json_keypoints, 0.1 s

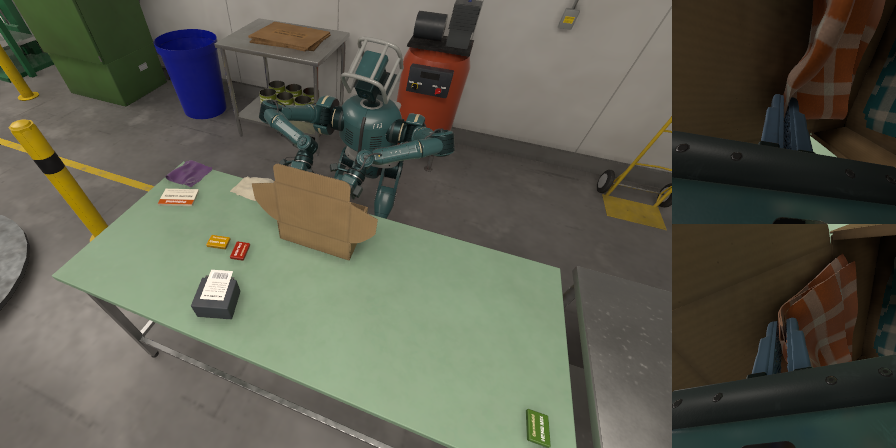R 649 -91 1033, 84 11 -53, -53 0 -85, 8. L 648 70 1031, 83 -18 -53, -54 1 -84, 3. Base. Camera 1419 346 1857, -64 -23 -74, -36 93 2
{"right": {"points": [548.4, -104.8, 1097.0, 656.8, -91.3, 1045.4, 641.8, -91.3, 1021.5]}, "left": {"points": [548.4, 91.3, 1094.3, 641.7, 69.9, 1021.0, 654.3, 69.8, 1040.8]}, "base": [0.0, 0.0, 0.000]}

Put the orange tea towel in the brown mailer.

{"right": {"points": [553.0, -104.7, 1069.2, 660.9, -91.2, 1016.9, 647.4, -91.1, 995.2]}, "left": {"points": [552.6, 91.8, 1065.4, 647.1, 69.9, 994.1, 657.7, 69.9, 1011.0]}, "base": [0.0, 0.1, 0.000]}
